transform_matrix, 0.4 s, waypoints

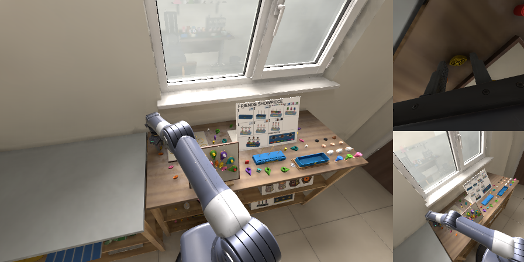R 674 257 24, 0 0 -100, 86 -51 0, 40. Base. Camera 22 140 785, 69 -12 -71, -17 -98 0
matrix: 0.510 0.860 0.002 0.674 0.860 -0.510 0.003 0.257 0.003 0.000 -1.000 0.024; gripper: 0.040
base: 0.000 0.000 0.000

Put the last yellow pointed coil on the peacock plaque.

matrix: 0.510 0.860 0.002 0.673 0.860 -0.510 0.003 0.257 0.003 0.000 -1.000 0.017
base: 0.000 0.000 0.001
